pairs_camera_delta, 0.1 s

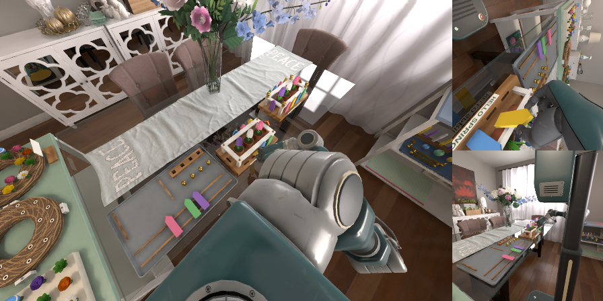R 166 11 707, -32 -18 93, -76 63 -14, 17, tips 15 26 124, 16 70 125, 6 45 62, -10 42 56, -22 42 51. Base. Head -46 60. Camera 755, 0 -50 -87

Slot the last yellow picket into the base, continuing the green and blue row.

position x=-1 y=+3 z=+7 rotation rx=+0.0 ry=-0.7 rz=-0.2 grip=-15 thumb thumb_x=+1 thumb_y=+10 thumb_z=-2 index index_x=+1 index_y=-12 index_z=-3 middle middle_x=+0 middle_y=+0 middle_z=+0 ring ring_x=+0 ring_y=+0 ring_z=+0 little little_x=+0 little_y=+0 little_z=+0 | base forward=+0 left=+0 turn_left=+0.0
